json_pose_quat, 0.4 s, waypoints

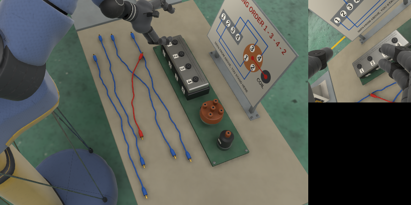R 642 -109 382, 73 -19 -66, -64 -52 -56, 84, tips 0 -60 177, 15 47 177, -15 47 177. Base. Camera 61 -748 1251, 32 41 -85, 77 -64 -1
{"arm": {"position": [0.642, -0.109, 0.382], "rotation": [0.120, -0.776, 0.474, -0.397], "gripper": 0.084, "thumb": [0.000, -0.060, 0.177], "index": [0.015, 0.047, 0.177], "middle": [-0.015, 0.047, 0.177]}, "base": [0.000, 0.000, 0.000]}

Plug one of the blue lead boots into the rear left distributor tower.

{"arm": {"position": [0.633, -0.131, 0.360], "rotation": [0.210, -0.733, 0.561, -0.323], "gripper": 0.050, "thumb": [0.000, -0.042, 0.169], "index": [0.015, 0.028, 0.160], "middle": [-0.015, 0.028, 0.160]}}
